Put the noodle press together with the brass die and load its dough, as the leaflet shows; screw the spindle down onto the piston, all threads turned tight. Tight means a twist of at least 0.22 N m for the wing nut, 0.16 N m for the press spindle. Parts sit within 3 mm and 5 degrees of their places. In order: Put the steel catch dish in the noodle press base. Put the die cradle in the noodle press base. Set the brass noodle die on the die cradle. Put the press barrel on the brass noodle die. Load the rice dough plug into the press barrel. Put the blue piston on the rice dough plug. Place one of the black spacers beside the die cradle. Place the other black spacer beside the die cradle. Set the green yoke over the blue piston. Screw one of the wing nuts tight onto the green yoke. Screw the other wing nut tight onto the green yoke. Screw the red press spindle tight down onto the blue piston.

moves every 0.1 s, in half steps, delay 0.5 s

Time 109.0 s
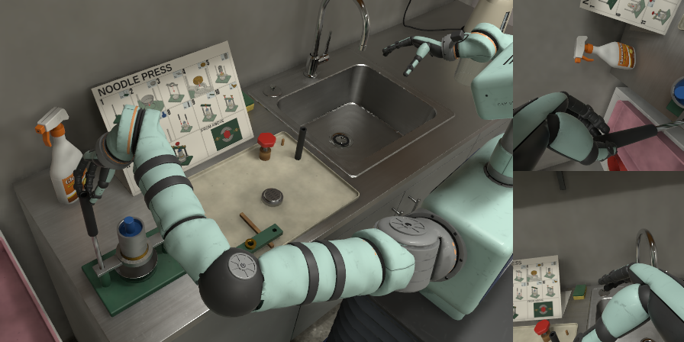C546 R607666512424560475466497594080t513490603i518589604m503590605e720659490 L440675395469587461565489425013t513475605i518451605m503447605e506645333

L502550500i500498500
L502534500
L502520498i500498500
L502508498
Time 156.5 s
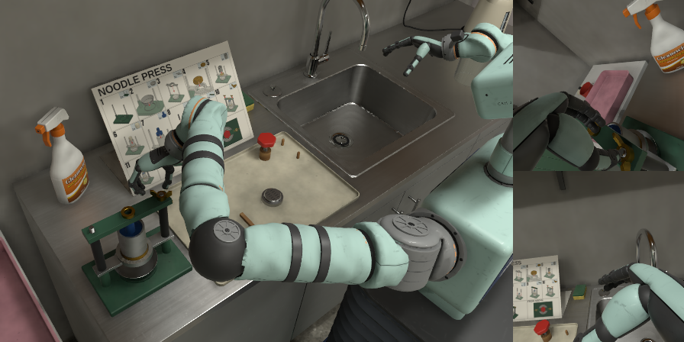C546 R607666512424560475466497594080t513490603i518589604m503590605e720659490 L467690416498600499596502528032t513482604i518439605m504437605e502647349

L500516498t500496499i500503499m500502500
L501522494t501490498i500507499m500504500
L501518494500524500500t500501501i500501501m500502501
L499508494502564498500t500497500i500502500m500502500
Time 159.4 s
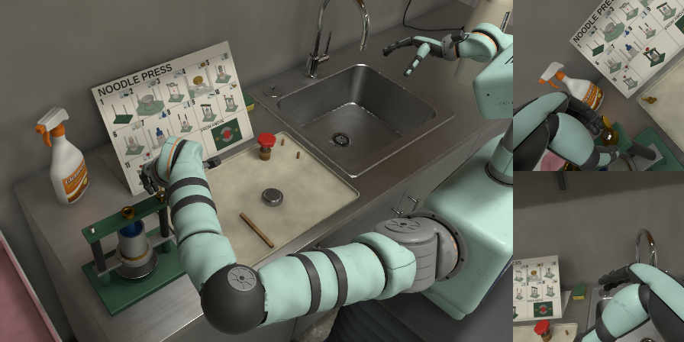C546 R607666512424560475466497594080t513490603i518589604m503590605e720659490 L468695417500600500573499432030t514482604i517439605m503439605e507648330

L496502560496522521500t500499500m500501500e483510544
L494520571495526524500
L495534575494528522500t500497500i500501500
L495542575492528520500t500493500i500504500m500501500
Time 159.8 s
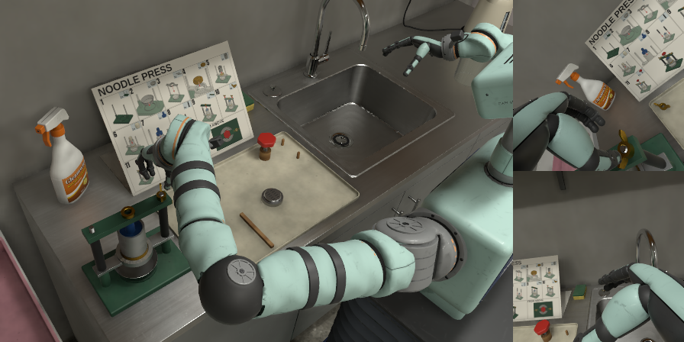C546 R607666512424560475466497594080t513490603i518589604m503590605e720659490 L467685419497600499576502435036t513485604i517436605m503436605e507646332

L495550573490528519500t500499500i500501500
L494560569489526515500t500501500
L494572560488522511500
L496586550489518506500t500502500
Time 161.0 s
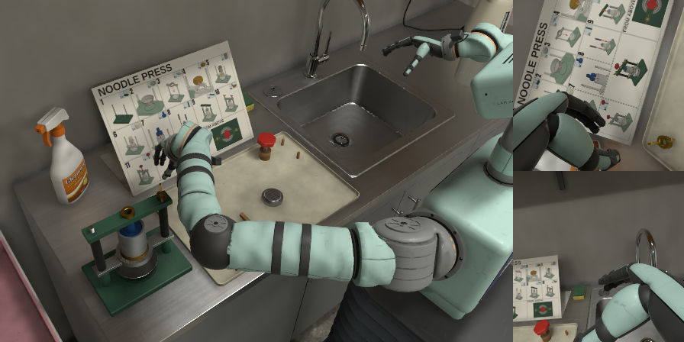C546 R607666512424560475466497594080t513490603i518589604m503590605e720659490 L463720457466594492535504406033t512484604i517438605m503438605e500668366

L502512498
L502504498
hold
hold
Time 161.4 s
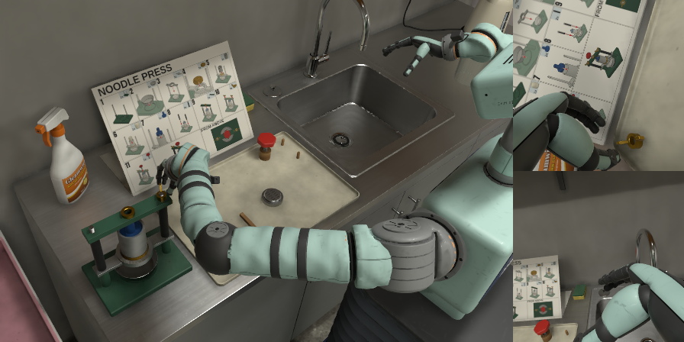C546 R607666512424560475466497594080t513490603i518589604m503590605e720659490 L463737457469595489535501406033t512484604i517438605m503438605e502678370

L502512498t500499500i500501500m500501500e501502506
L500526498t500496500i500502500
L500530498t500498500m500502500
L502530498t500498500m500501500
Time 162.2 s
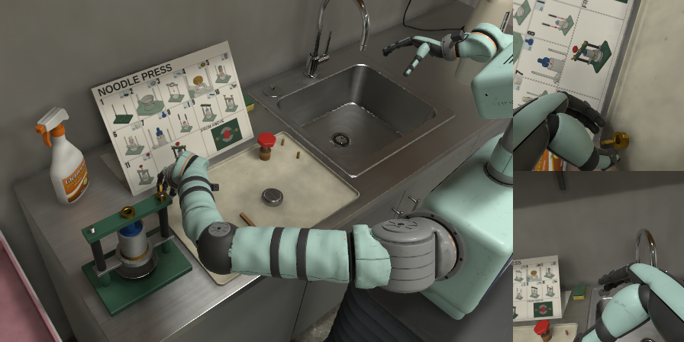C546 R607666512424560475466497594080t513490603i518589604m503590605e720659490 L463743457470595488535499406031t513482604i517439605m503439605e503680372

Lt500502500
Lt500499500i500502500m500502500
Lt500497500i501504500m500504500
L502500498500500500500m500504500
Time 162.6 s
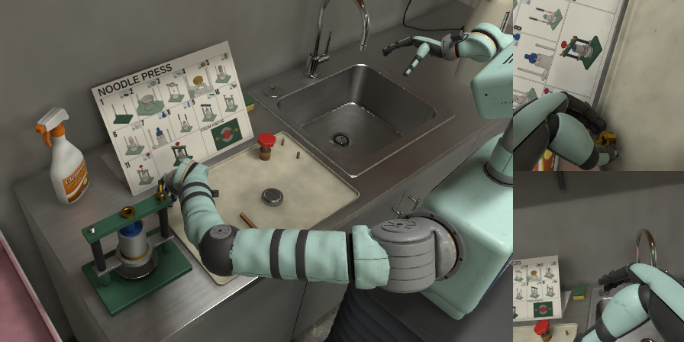C546 R607666512424560475466497594080t513490603i518589604m503590605e720659490 L463748457470595488535500406026t513479604i518441605m503440605e504683373

Lt500497500i501504500m500504500
Lt500497500i500504500m500504500
Lt500497500i500504500m500504500
Lt500499500i500501500m500499500
Lt500495499i500502499m500501499
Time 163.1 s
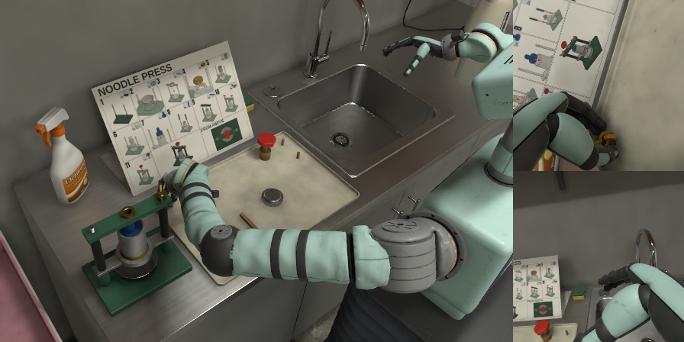C546 R607666512424560475466497594080t513490603i518589604m503590605e720659490 L463748457470595489535500406024t513478604i517442605m504442605e504683373

Lt500491497i500504498m500502498
Lm500503499
Lt500492498i500506499m500504499
hold
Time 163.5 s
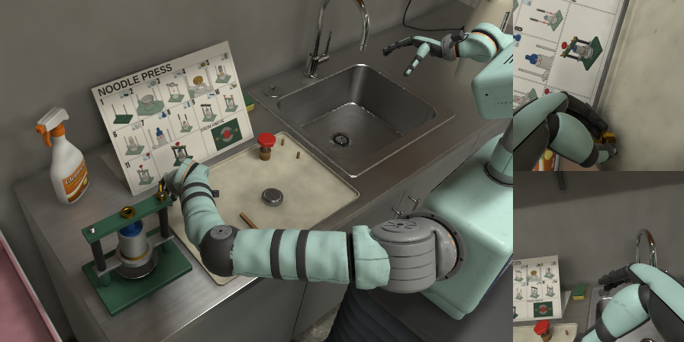C546 R607666512424560475466497594080t513490603i518589604m503590605e720659490 L463748457469595489535500406017t513476604i518446605m503446605e504683373

Lm500505499
Lt500492498
hold
L499498496
L499480496
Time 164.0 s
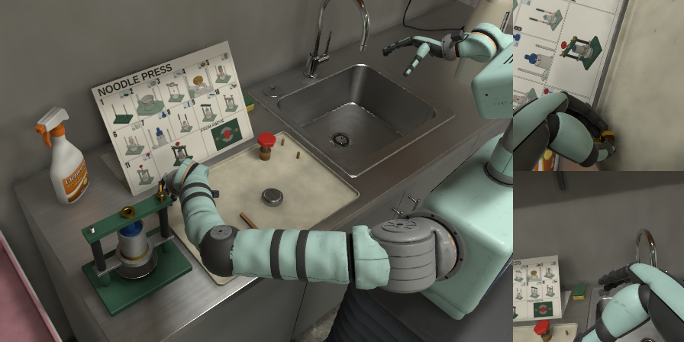C546 R607666512424560475466497594080t513490603i518589604m503590605e720659490 L463748457469595489535500406014t513473604i518447605m503446605e504683373

L499456494t500493498i499504499
L498426490500498500500t500495499i499502500
L496404482500494500500
L492400469500488500500t500493499i500504499
L485404456500484500500t500492497
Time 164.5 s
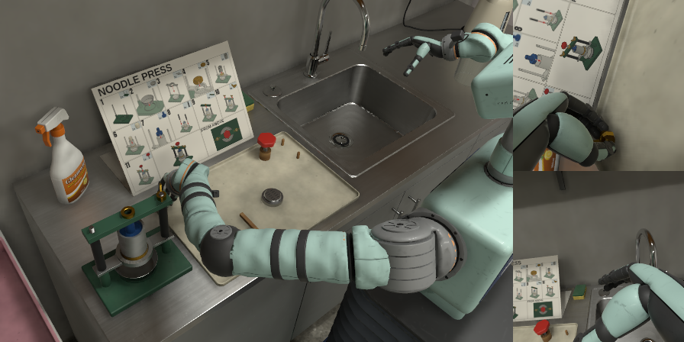C546 R607666512424560475466497594080t513490603i518589604m503590605e720659490 L463747457469595489535500406014t513473604i518448605m503446605e503682372

L478412443500482498500t500491497i500505498e493444458
L474418432500478498500
L472426426500474500500m501505498
L469432421500472500500
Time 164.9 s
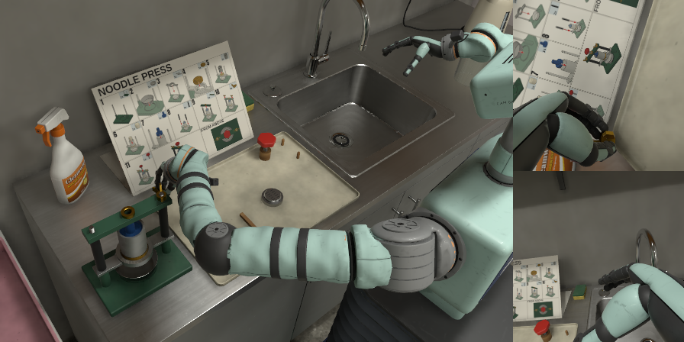C546 R607666512424560475466497594080t513490603i518589604m503590605e720659490 L462733455469594488537500407014t513474604i517447605m503446605e501675368

L469434419500472498500m501505498
L469434421500472498500i500502500m500503499
L469434421500472500500m500504499
L469434419498472500500
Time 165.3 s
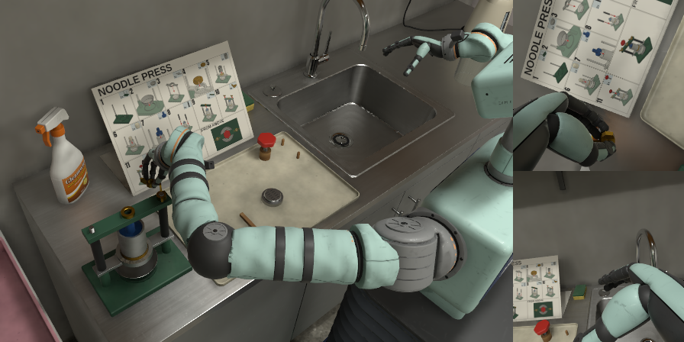C546 R607666512424560475466497594080t513490603i518589604m503590605e720659490 L457712441472595484552500414011t513472603i518449605m503447605e500661356

L471434418498472500500t500496499i500501499m500505498
L471436420500472500500m500504498
L472444424500474500500t500497500
L473458430498476500500i500500501m500503499
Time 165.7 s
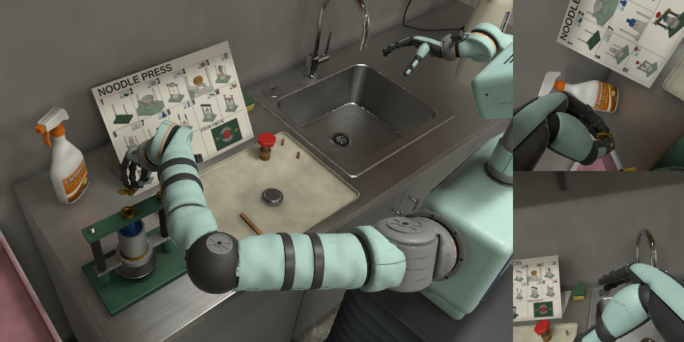C546 R607666512424560475466497594080t513490603i518589604m503590605e720659490 L451700426476595479566500425006t513469603i518452604m504447605e501655347

L478484445498480500500
L486510460500486500500t500499500i500499501
L493528475500492500500t500501500i500498500
L498536488
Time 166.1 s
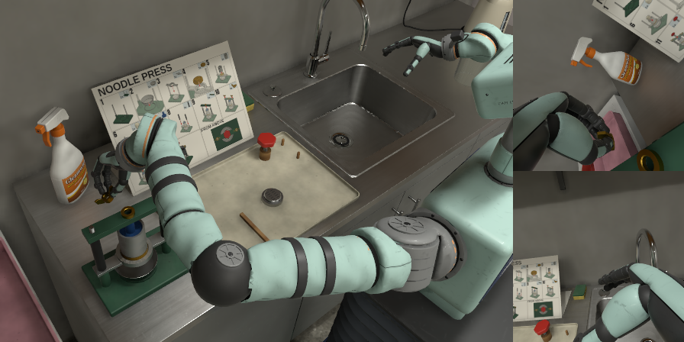C546 R607666512424560475466497594080t513490603i518589604m503590605e720659490 L444686408481595474581501441005t513468603i518453603m503448605e504648339

L501530496498498500500t499501500
L502520498t499501500i500499501m500501500
L502508500i500499501
Li500499501
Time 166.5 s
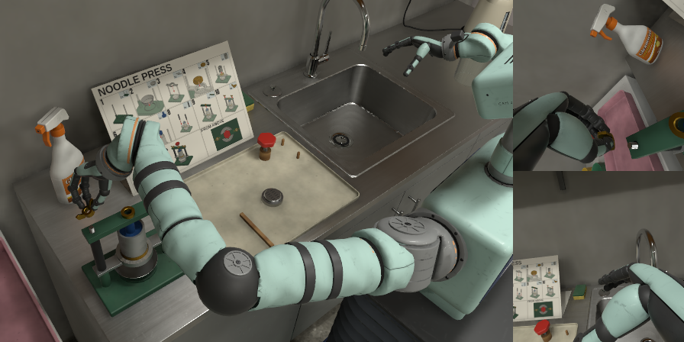C546 R607666512424560475466497594080t513490603i518589604m503590605e720659490 L439683396485595472589500454006t513468603i518453604m503447606e505646335

Lt500503501i500498501m500499500
Li500498500
Lt500505501i500496500m500497500
Lt500508500i500493500m500493500
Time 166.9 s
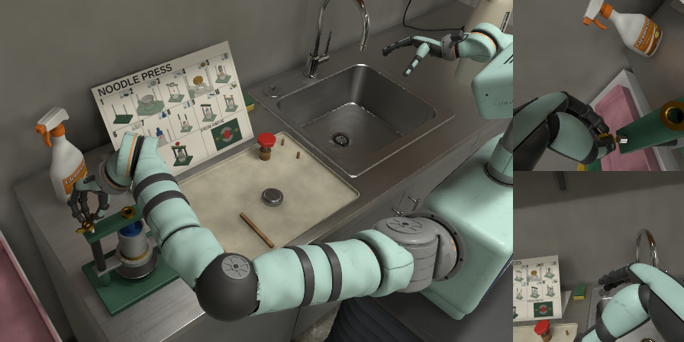C546 R607666512424560475466497594080t513490603i518589604m503590605e720659490 L438690394486594470590500456009t513471604i518451604m503448605e505648334

hold
hold
Lt500502500i500498500
hold
L502498498504500499500i500499500
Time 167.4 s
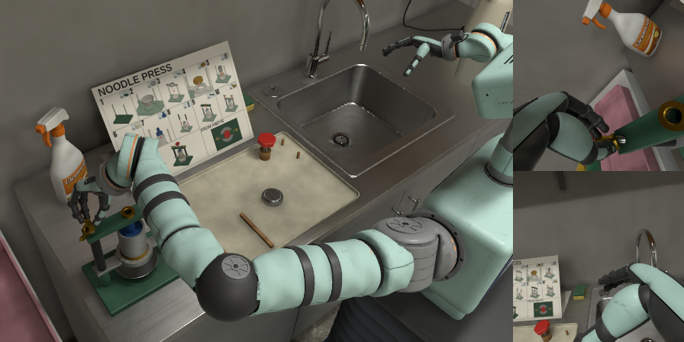C546 R607666512424560475466497594080t513490603i518589604m503590605e720659490 L438690394486594470590500456015t513474605i518447605m503447605e505648334

L501498494511500494500
L498498492518502486500t500501500i500499500m500499500
L496498491525502483500
L496498489531500481500i500499500
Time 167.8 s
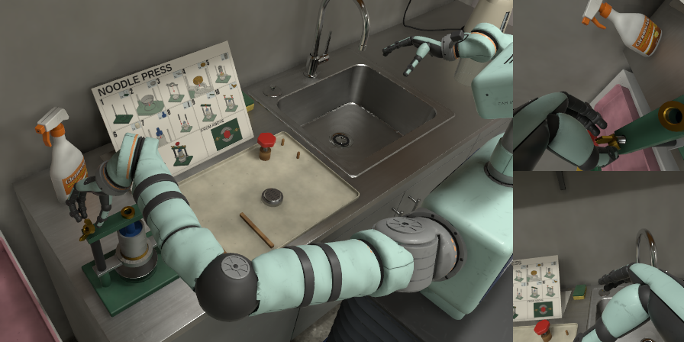C546 R607666512424560475466497594080t513490603i518589604m503590605e720659490 L438690394486594470590500456026t513480604i518442605m503441605e505648334

L496498489532500479500
L494498489532502479500t500501500i500499500m500499500
L494500489530502479500
L496500491530502479500t500501500i500499500
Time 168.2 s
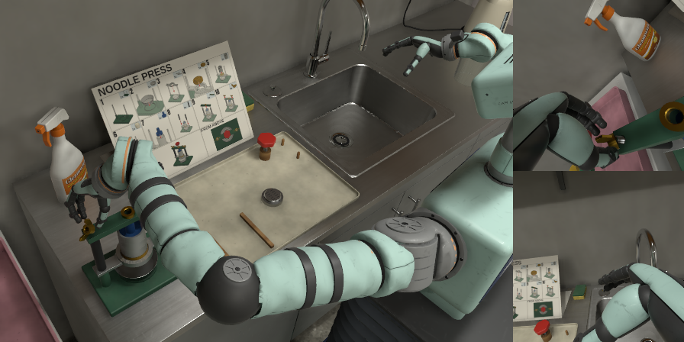C546 R607666512424560475466497594080t513490603i518589604m503590605e720659490 L438691394491597478589498455027t513480604i518441605m503441605e506648332

L496500491532502479500
L496500489532500479500t500501500i500499500m500499500
L496500489530500477500
L496502491530502477500t500502500i500499500m500499500
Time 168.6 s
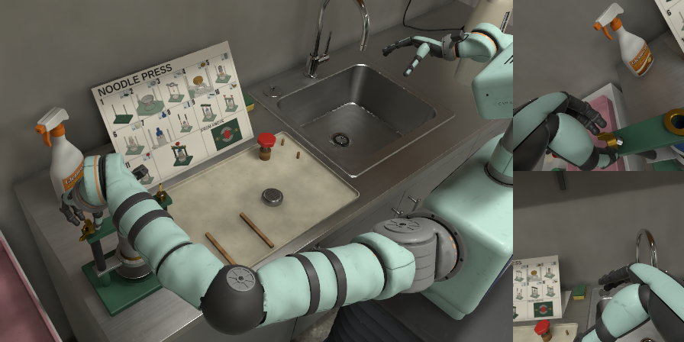C546 R607666512424560475466497594080t513490603i518589604m503590605e720659490 L437691392509600504588494453029t512481604i518440606m503440605e507649329

L496504491532502479500
L496502491530502479500i500499500m501499500
L498500492527500482500
L499502494523500485500m500499500e493534516
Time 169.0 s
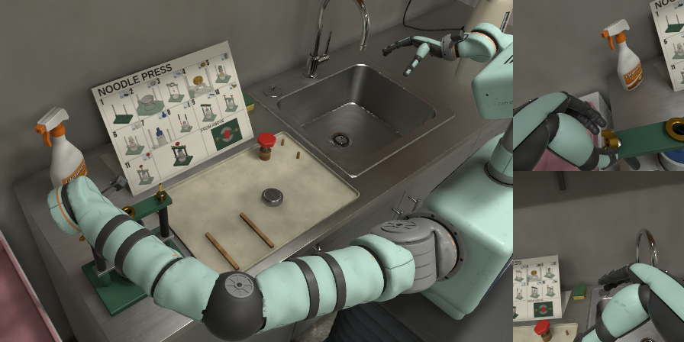C546 R607666512424560475466497594080t513490603i518589604m503590605e720659490 L436692391525593528587491451031t512482604i518439606m503439605e507653329

L499502494518502488500
L501500496512500491500
hold
hold
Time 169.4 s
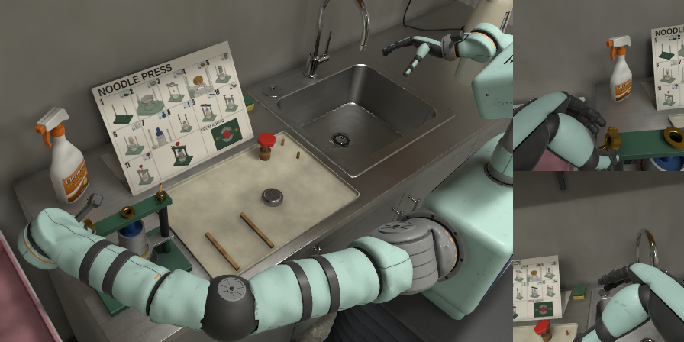C546 R607666512424560475466497594080t513490603i518589604m503590605e720659490 L435692390540578547584489447033t512484604i518438606m503438606e505659332

hold
hold
hold
hold
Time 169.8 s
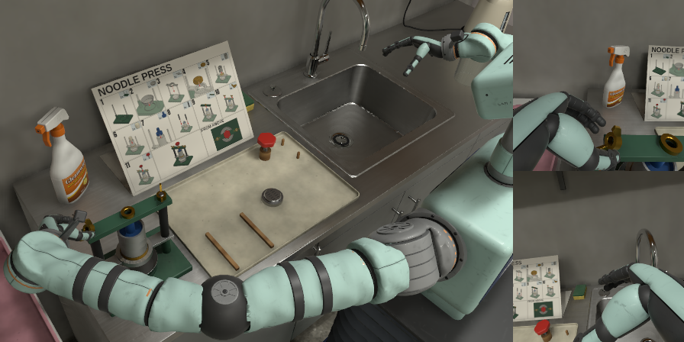C546 R607666512424560475466497594080t513490603i518589604m503590605e720659490 L434693389546569556583488445034t512484604i518438606m503437606e504663334

L504496501
hold
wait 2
L505502503t501498500i500503500m500502500
L508506509t501493499i500505499m500503499e503514495
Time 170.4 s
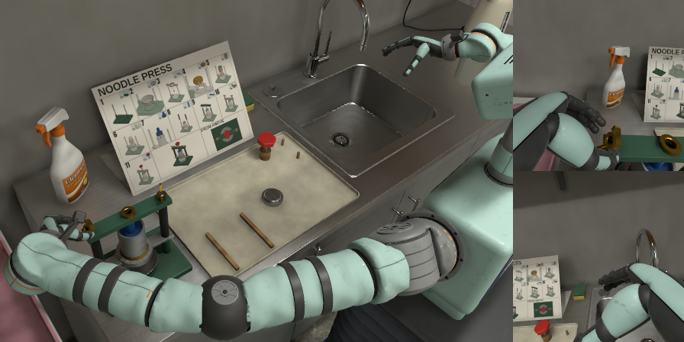C546 R607666512424560475466497594080t513490603i518589604m503590605e720659490 L435693389546569556583488446034t512484604i518438606m503437606e504663334

L510504510t500499500i500502500m500501500e499516496
L507502507t500495499i500503499m500502499
L505500503t500501500i500499500m500501500
L504500501t500498500i500502500
Lt500502501i500499501
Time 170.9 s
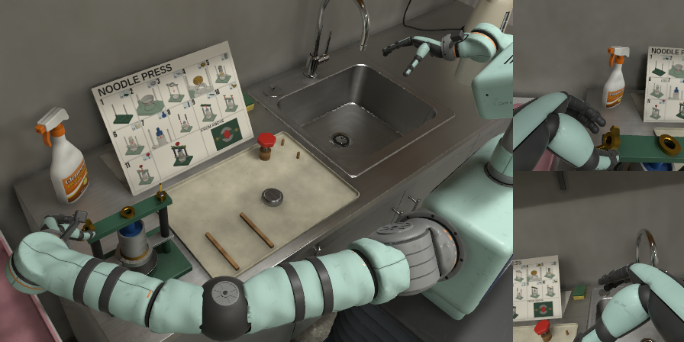C546 R607666512424560475466497594080t513490603i518589604m503590605e720659490 L435693390546569556583488446032t513483604i518439606m503438606e504664333

Lt500497500i500504500m500504500
Lt500497500i500505500m500505500
Lt500496500i500506500
Lt500497500m500505500
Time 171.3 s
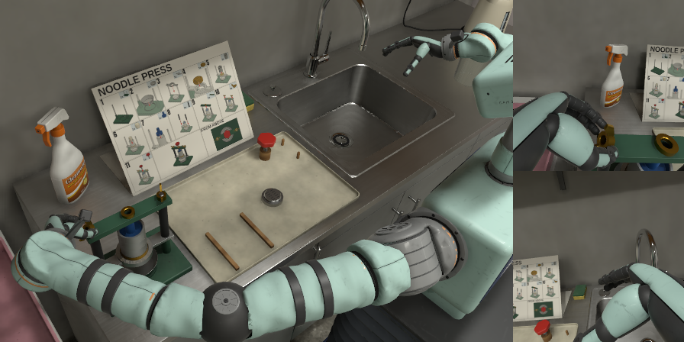C546 R607666512424560475466497594080t513490603i518589604m503590605e720658490 L436694392546569556583488446026t513479604i518441605m503440605e505665333

Lt500497500
Lt500501500m500499500
Lt500497499i500504499m500500499
Lt500494498i500506498m500501499
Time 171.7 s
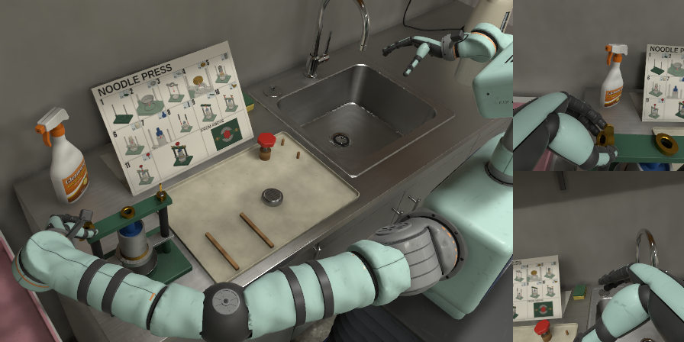C546 R607666512424560475466497594080t513490603i518589604m503590605e720658490 L436695392546569556583488446022t513478604i518444605m503443605e505665333

Lt500496499i500503499m500501500
Li500503499
Lm500501500
Lt501495499i499504499
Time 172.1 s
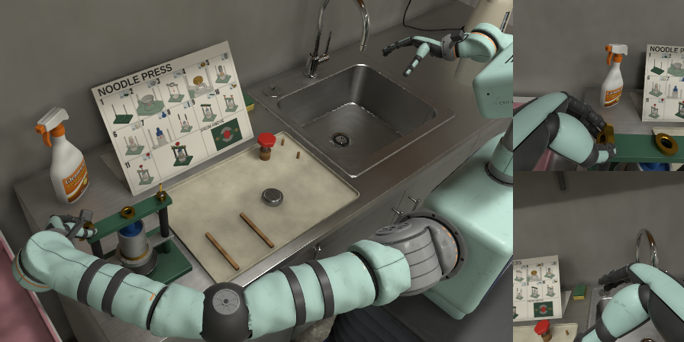C546 R607666512424560475466497594080t513490603i518589604m503590605e720658490 L436695392546569556583488446017t513477604i518447606m503446605e505665333

hold
L502494498496502503500t501494499i499505499
L502488498491504508500m500502500
L502486500488506513500e500502500
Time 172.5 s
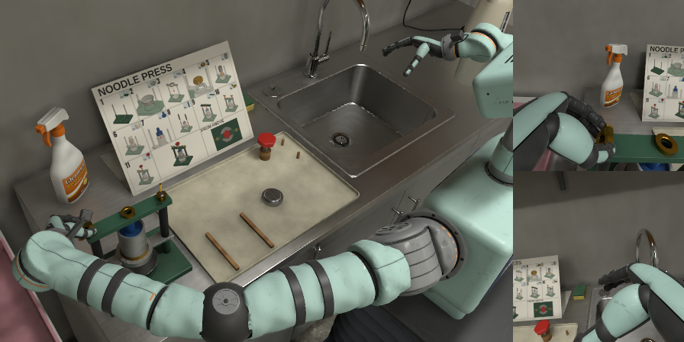C546 R607666512424560475466497594080t513490603i518589604m503590605e720658490 L436695392546569556583488446015t513475604i518449605m503447605e505665333

L504486501487508515500t501494498i500505498m500503499e500506500
L505486503485508517500i500506498e503496495
L505484503485508517500e503490495
L507488503485508517500
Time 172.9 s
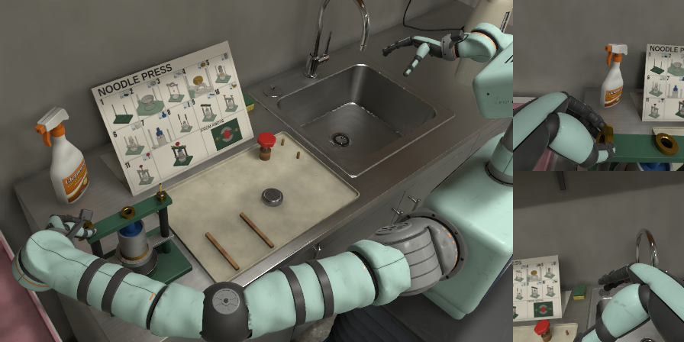C546 R607666512424560475466497594080t513490603i518589604m503590605e720658490 L436694391546570555583488445014t513475604i517449605m503447605e504665333

L507490503485506517500
L507492503485506515500
L505492503485508515500
L505494503485508517500
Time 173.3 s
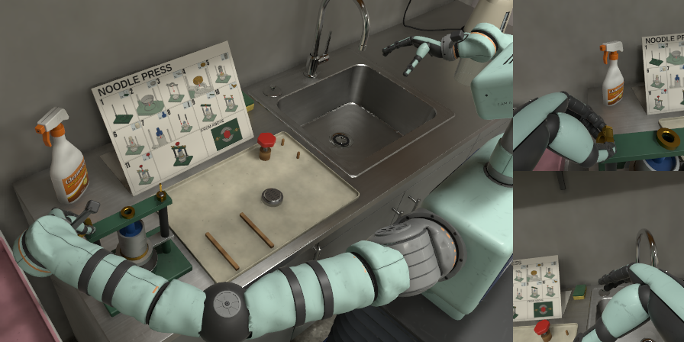C546 R607666512424560475466497594080t513490603i518589604m503590605e720659490 L436692392539581544581492441013t513475604i518450605m503448605e505664332

L507494505485508517500
L507494505485508515500
L507492503487506515500
L507494503487506515500
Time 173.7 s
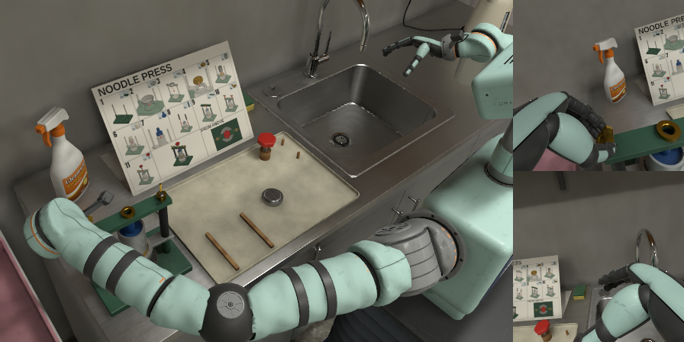C546 R607666512424560475466497594080t513490603i518589604m503590605e720659490 L437691392532589533579495438013t513475604i518450605m503448605e505662331

L507496503487508515500
L507496503487508515500
L507496503485506515500
L507496503485506517500
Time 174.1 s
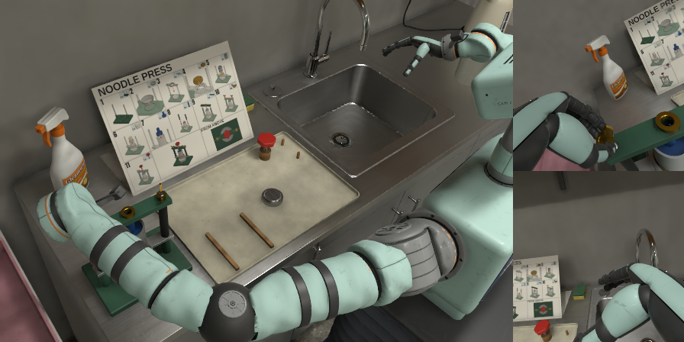C546 R607666512424560475466497594080t513490603i518589604m503590605e720659490 L437691393521596521575497434013t513475604i518450605m503448605e506660330

L507496503485508517500
L507496503485508515500
L507496503485508515500t500493499i500504499
L507498503487506515500
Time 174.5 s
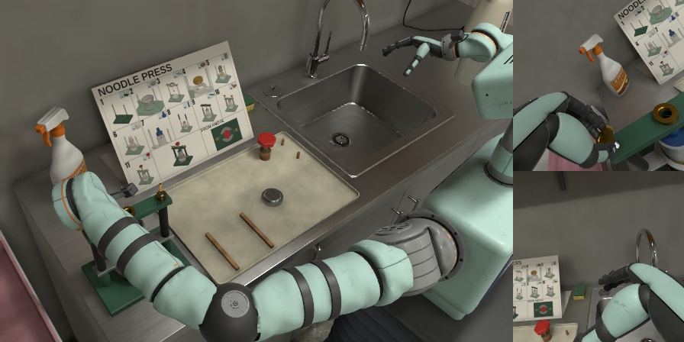C546 R607666512424560475466497594080t513490603i518589604m503590605e720659490 L438691393511599510572499430013t513475604i518450605m503448605e506658328

L505496503490504512500
L504496501495504507500
L504496499498502502500
L502498498t500494499
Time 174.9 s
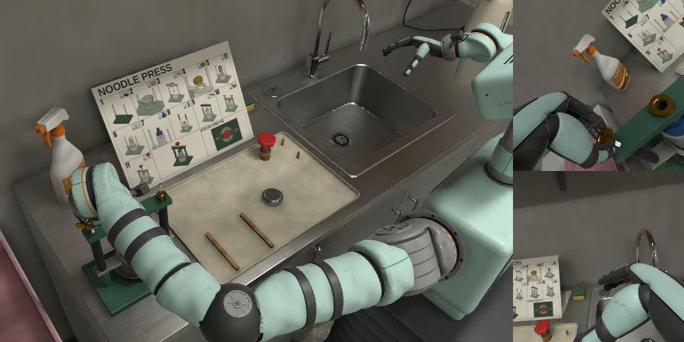C546 R607666512424560475466497594080t513490603i518589604m503590605e720659490 L438691394498600498568500426013t513475604i518450605m503448605e507657328

Lt500495499i500504499
Li500503499
Lt500496499
Lt500497499i499502499m501501500
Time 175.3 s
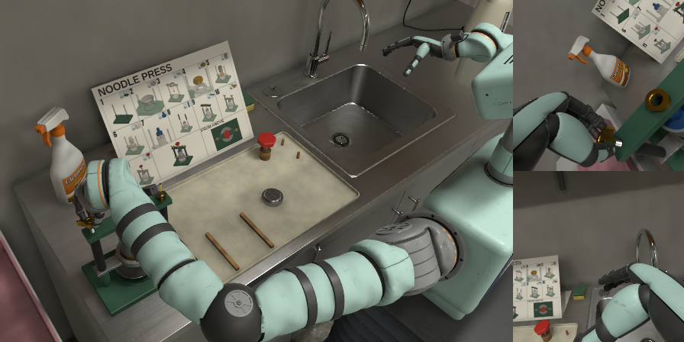C546 R607666512424560475466497594080t513490603i518589604m503590605e720659490 L438691394488599490565500424013t513475604i518450605m503448605e507656327

L502500500498500498500
L502504502497500496500t500496499
L502506502t500495499
L502506500t500494498i500503499m500502499
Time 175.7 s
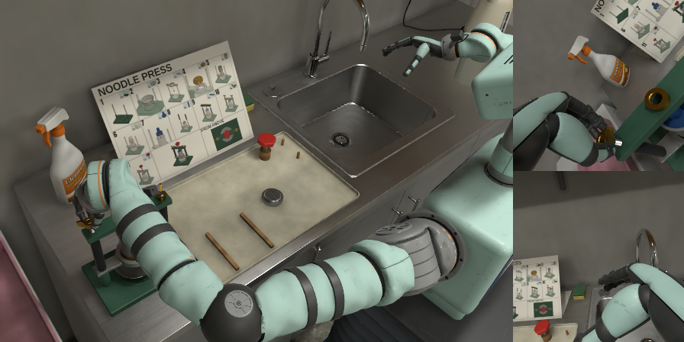C546 R607666512424560475466497594080t513490603i518589604m503590605e720659490 L438691394488599490565500424014t513475604i518450605m503448605e507656327

L502506498
L504508497
L504508499t501494499i500504499m500503499
L502506500500506500500t501493499
